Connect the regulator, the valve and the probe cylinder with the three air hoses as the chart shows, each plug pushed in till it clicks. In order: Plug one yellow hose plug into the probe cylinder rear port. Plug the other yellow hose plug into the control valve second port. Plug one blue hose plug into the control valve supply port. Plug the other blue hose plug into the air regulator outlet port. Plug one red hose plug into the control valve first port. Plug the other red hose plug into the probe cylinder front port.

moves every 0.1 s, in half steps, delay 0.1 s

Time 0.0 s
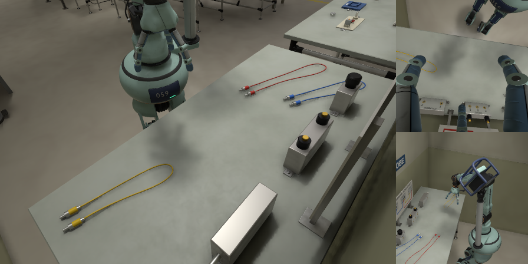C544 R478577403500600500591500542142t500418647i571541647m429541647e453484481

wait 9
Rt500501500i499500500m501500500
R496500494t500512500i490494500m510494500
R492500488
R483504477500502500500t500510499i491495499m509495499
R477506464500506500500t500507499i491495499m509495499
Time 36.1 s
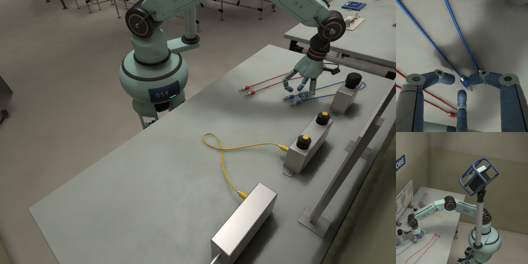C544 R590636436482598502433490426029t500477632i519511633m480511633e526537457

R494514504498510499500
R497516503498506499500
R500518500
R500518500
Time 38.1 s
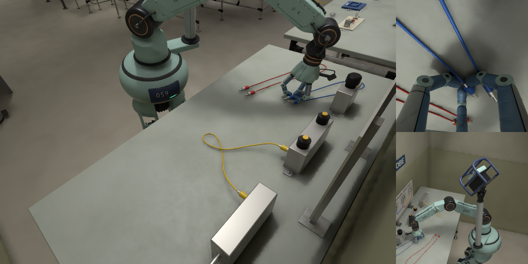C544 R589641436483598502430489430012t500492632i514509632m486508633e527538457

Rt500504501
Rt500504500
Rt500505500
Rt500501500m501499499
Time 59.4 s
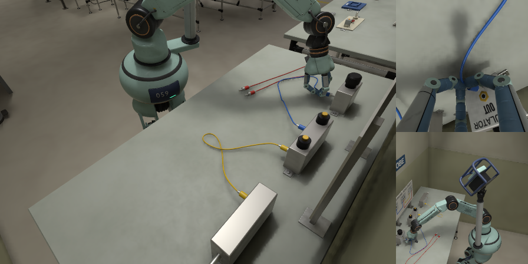C544 R611636432520594473587470460000t500501632i511507631m490502634e526532464

R500498500501502498500
R501496503501510496500
R501494503502516494500
R503494503503516493500
R501494503503516493500
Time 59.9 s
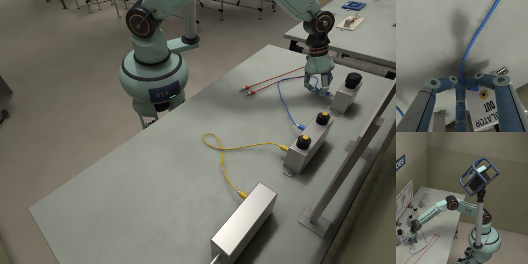C544 R611635433521594473582468453000t500501632i511507631m490502634e525531464

R501494503502514494500
R501494503501510496500
R501496503501508498500
R499498502501506498500
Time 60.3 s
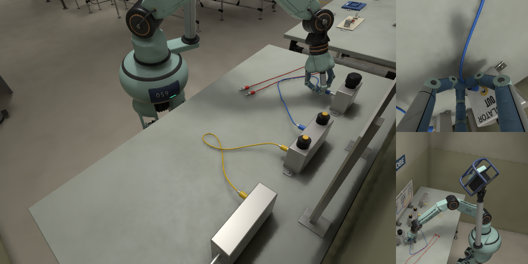C544 R611634433522594472576466445000t500501632i511507631m490502634e525530465

R499498502501504498500
hold
R503500499
R506500496
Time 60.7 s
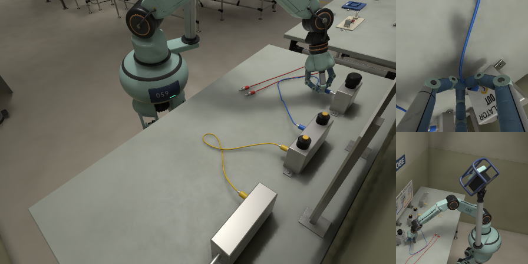C544 R611634433522593472574465443000t500501632i511507631m490502634e525530465

R507500492
R507500492500496500500
R507500494497490501500m519493486
R507500494496484505500t500512489i486492489m522491483
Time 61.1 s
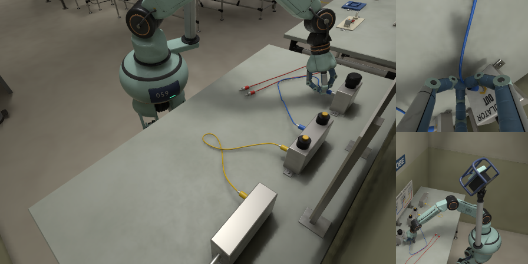C544 R613634432522593472576465444000t500501633i511506631m490502634e525531464

R505500491495482507500t500514487i483490486m524490479
R506502489493480506500t500516484i481489483m526489475
R508502490494480504500t500518482i479488480m528488472
R507500494496482505500t500516485i482489484m526489477
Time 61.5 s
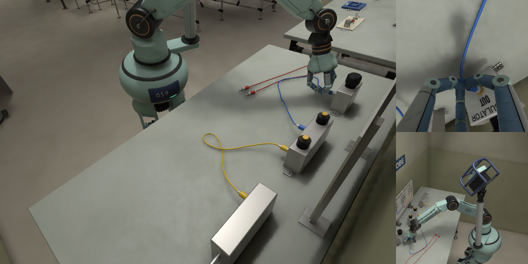C544 R613634431522593472584467457000t500501632i510506630m491501633e526532464

Ri482489483m526489476
hold
Rt500514488i485491487m523491481
Rt500512490i488493490m521493484
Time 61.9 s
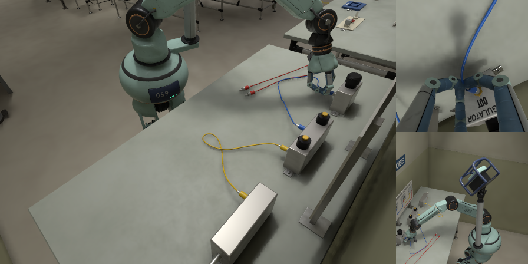C544 R613634431522593472587468462000t500501632i510506630m491500633e526532464

R506502496t500509492i491494493m518495488
R510502495t500507495i494496496m515497491
R513502494t500507495i495497496m514497492
R514502490t500508494i494497495m515497490
R516500487t500509493i492497495m516496489
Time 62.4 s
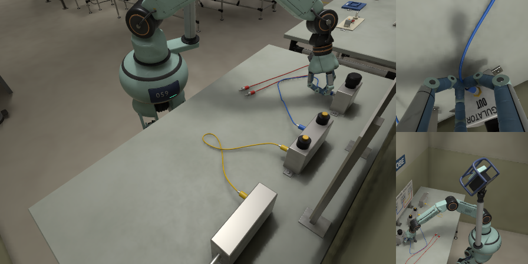C544 R614634431522593472587468462000t500499633i511505631m490501634e527534464

R518500485t500510492i491497494
R518502485t500512492m517496488
R515502489t500513491i487497493m517495487
R512500492t500513490m518495486
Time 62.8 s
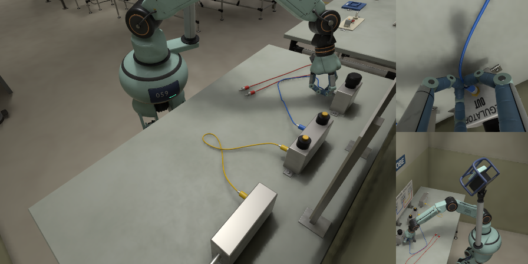C544 R616635429522593472587468462002t500497634i515503629m490500634e527536463

R504498500t500514490i485498494m519495486
R499498504t500514489i485498493m519494485
R495498507i484497492m520494484
R495500507t500514488
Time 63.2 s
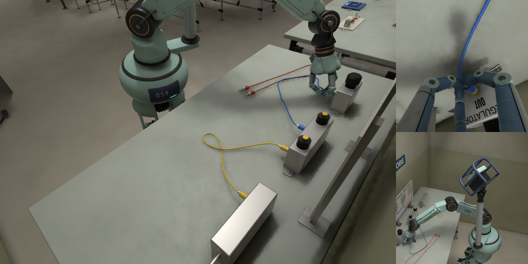C544 R615634430522593472587468462001t500498634i514503629m490500634e527534463

R498500506i484495491m521493483
Rt500514488i485493491m522493482
Rt500514487i485492491m522492481
Rm523492480
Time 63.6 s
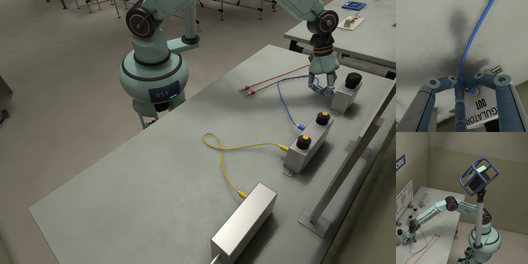C544 R614635431522593472587468462000t500500634i512506628m490500634e527534464

R500498500t500515486i484491490
R504500495t500515485i484491489m524492479
R508502490t500516485i483491489m524491478
R509502488i482490488m525491477
R511500487t500517484
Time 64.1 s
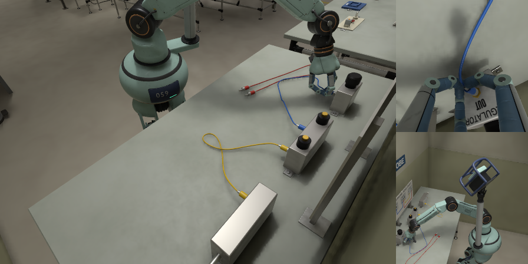C544 R615635430522593472587468462000t500500633i510504627m491500633e527535463

R514500486m525491476
R512496485i484493487m526491475
R512494485t500518483i483493486
R509492488t500518482i482493485m527490474
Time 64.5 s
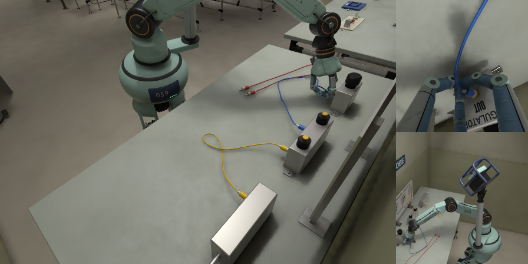C544 R617636429522593472587468462000t500500633i510502629m491499633e528537463

R497490497t500518482i481493484m527490473
R489490507t500519481i480492483m528490472
R486490508i480491482
R486490510t500518481i479490481m529489471
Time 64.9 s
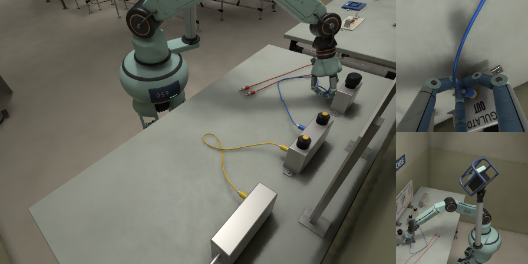C544 R616636429522593472587468462000t500501633i510503630m491500633e528536463

Rt500512484i482492484m526490475
Rt500519480i478490479m529488469
Rt500519479i478489478m530488468
hold
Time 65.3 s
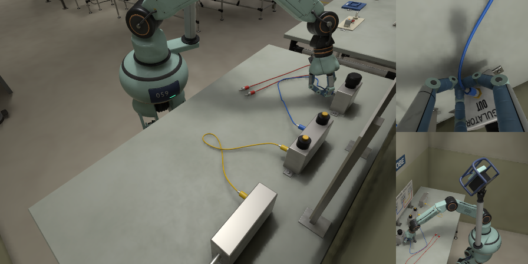C544 R615635430522593472587468462000t500501632i510503629m491500633e527534463

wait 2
R500498500t500518481i479490479m528488470
R499500502t500507489i486494488m519493481
Rt500489499i500502499m501503495
Rt500482500i508507503m491509500
Rt500480502i509508504m492511501
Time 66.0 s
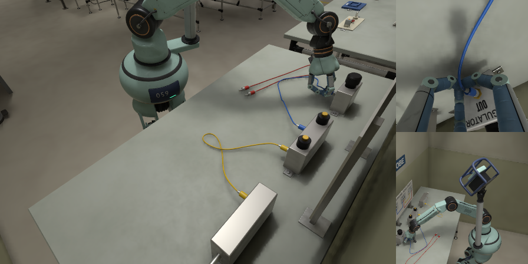C544 R615635430522593472587468462004t500493630i510504629m488502631e527534464

R498500499i509508504m493508502
Ri504503502m496505501
Rm499502500
R500500500500498500500
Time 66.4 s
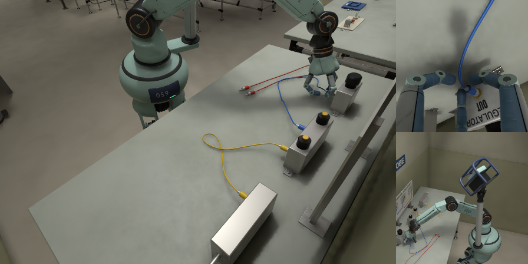C544 R614635430522593472587468462026t500479632i518511633m482510633e527534464

R499496502496492500500
R499492502490486498500
R499492502488484498500
R499492502490486498500
